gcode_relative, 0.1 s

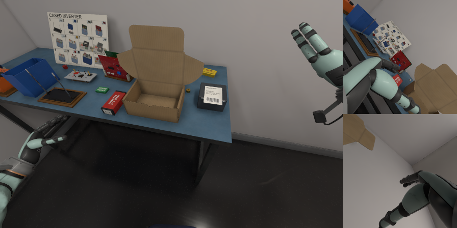R 535 -286 338, 99 -5 14, -3 86 52, 81, tips 13 -10 103, 18 89 104, 3 90 105. L 424 354 137, 61 -79 10, -79 -60 9, 81, tips 13 10 103, 18 -89 104, 3 -89 105. Base. Camera 206 5 463, 66 5 -75, 5 -100 -1

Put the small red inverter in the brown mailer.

T1 G91 G1 X0.9 Y1.7 Z-17.6 A10.1 B10.8 C3.1 S80.6
